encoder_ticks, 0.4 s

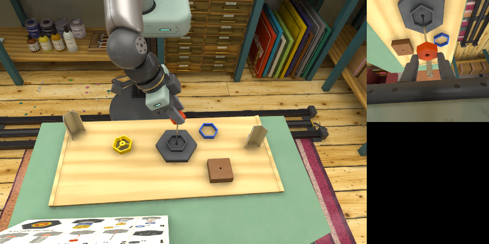R joints 0 41 3 92 36 51 70, 608 134 894, 1 49 -87, -100 3 0, 35. Torso joints 491. Camera 1034 85 1401, -61 9 -78, 8 100 5
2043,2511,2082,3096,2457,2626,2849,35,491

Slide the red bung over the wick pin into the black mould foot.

2049,2585,2093,3082,2473,2575,2812,24,491
